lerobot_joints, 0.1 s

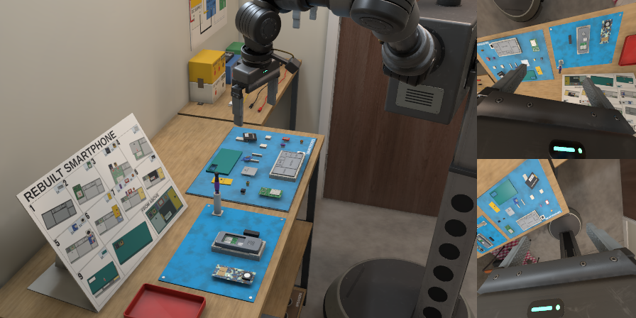R joints 153 -10 -134 92 -25 60 -156, 456 27 1235, 0 0 -100, 0 -100 0, 110. L joints 12 123 -7 113 -74 36 105, 328 554 1162, 7 -11 -99, 16 98 -9, 110. Torso joints 756. Camera -197 1481 1644, 45 -74 -50, -85 -53 0
{"right_j1.pos": 153.3, "right_j2.pos": -10.2, "right_j3.pos": -133.6, "right_j4.pos": 91.9, "right_j5.pos": -25.4, "right_j6.pos": 59.9, "right_j7.pos": -156.3, "right_grip.pos": 100, "left_j1.pos": 11.5, "left_j2.pos": 123.4, "left_j3.pos": -7.4, "left_j4.pos": 113.4, "left_j5.pos": -73.9, "left_j6.pos": 36.3, "left_j7.pos": 105.5, "left_grip.pos": 100, "t1.pos": 755.8}

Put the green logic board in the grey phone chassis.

{"right_j1.pos": 153.3, "right_j2.pos": -10.3, "right_j3.pos": -133.6, "right_j4.pos": 91.8, "right_j5.pos": -25.4, "right_j6.pos": 59.9, "right_j7.pos": -156.3, "right_grip.pos": 100, "left_j1.pos": 18.8, "left_j2.pos": 119.7, "left_j3.pos": -15.3, "left_j4.pos": 114.6, "left_j5.pos": -73.9, "left_j6.pos": 34.7, "left_j7.pos": 98.2, "left_grip.pos": 100, "t1.pos": 755.8}
